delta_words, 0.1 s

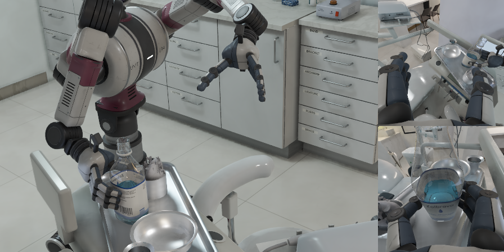R -194 737 1138, 71 37 -60, -65 0 -76, 62, tips 0 -41 145, 23 38 146, 0 39 147, -23 38 146. L 73 542 1272, -28 45 -85, -95 0 32, 126, tips 0 76 145, 23 -74 147, 0 -74 147, -23 -74 147. Camera 814, -3 45 89, 100 6 0

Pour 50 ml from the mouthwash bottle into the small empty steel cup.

R right 0 open 2t500498500i500502500m500502500r500502500 L right 0
